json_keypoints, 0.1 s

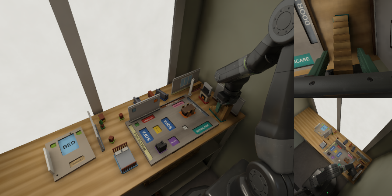R 397 -259 71, 0 0 -100, -20 -98 0, 58. Base. Camera 130 400 731, 60 -38 -70, -55 -84 -2
{"arm": {"points": [396.7, -260.0, 190.6, 404.4, -221.2, 70.8, 388.7, -297.6, 70.4]}, "base": [0.0, 0.0, 0.000]}

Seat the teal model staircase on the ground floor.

{"arm": {"points": [396.8, -260.1, 184.1, 404.8, -221.5, 64.3, 389.1, -297.9, 64.0]}, "base": [0.0, 0.1, 0.000]}
